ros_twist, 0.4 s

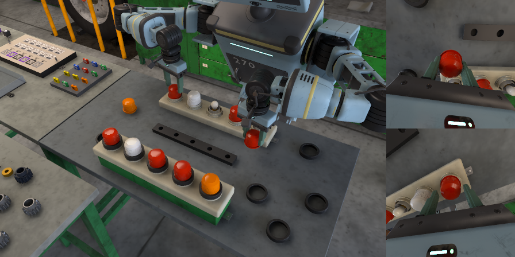R 346 -228 91, 0 0 -100, -16 -99 0, 60. L 419 157 83, 1 0 -100, -13 -99 0, 48. Base. Camera 1087 436 816, -56 -44 -70, -58 81 -4

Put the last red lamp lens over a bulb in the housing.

right_twist: {linear: {x: 0.069, y: -0.072, z: 0.166}, angular: {x: 0.00, y: -0.01, z: 0.02}}
right_gripper: {position: 0.066}
left_twist: {linear: {x: -0.074, y: -0.182, z: 0.101}, angular: {x: 0.00, y: 0.00, z: 0.00}}
left_gripper: {position: 0.044}
cmd_vel: {linear: {x: 0.000, y: 0.000}, angular: {z: 0.000}}
